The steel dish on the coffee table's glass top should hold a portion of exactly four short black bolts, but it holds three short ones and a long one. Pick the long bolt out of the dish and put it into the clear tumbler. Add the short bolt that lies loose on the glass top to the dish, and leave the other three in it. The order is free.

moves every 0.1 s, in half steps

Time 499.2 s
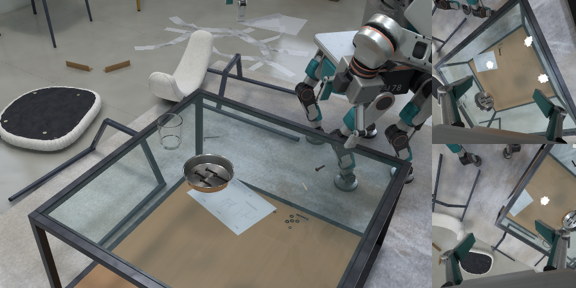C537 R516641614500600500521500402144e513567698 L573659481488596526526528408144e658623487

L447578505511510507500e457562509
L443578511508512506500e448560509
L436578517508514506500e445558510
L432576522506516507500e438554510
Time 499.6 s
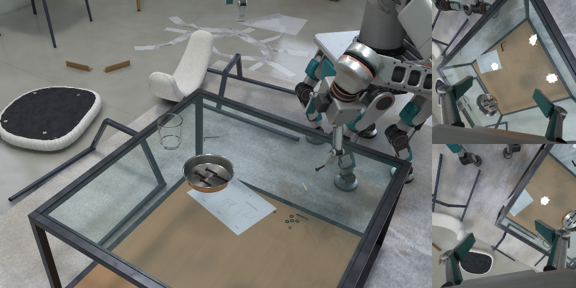C537 R516641614500600500521500402144e513567698 L564672483488594533518534408144e650632488

L426572526506518507500
L422568531504520505500
L418564535502522506500
L417558535500524506500e422534511
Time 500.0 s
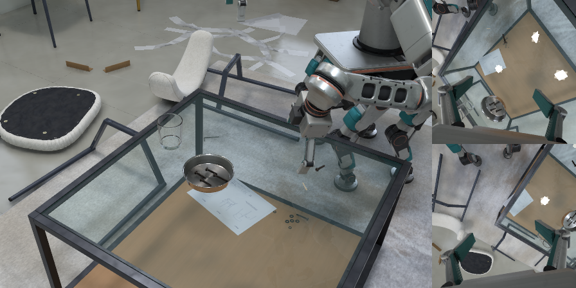C537 R516641614500600500521500402144e513567698 L552683488490593536507537407144e639639489

L415554538497524505500e422528511
L415548536495526506500e419518509
L415542536493526504500e419514509
L417534535491528505500e419508509
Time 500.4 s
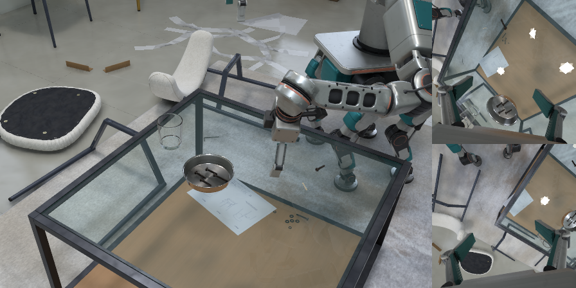C537 R516641614500600500521500402144e513567698 L539691494494593536493535407144e625642491

L418528533489528505500e421502509
L419522530487528506500e423494508
L424516525485526505500e425488508
L427512520483526505500e427484507
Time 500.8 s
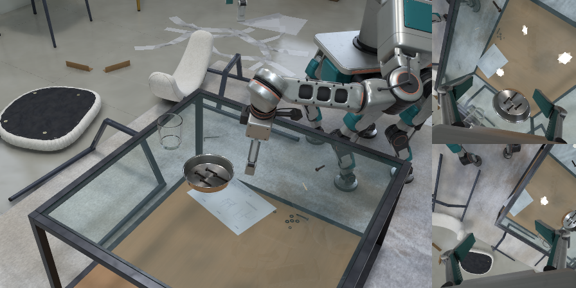C537 R516641614500600500521500402144e513567698 L526694499497595530477529407144e612642492

L429508515482526503500e431482508
L433502512482524503500e433478507
L438498508480524504500e437474506
L442494502480522504500e443472506
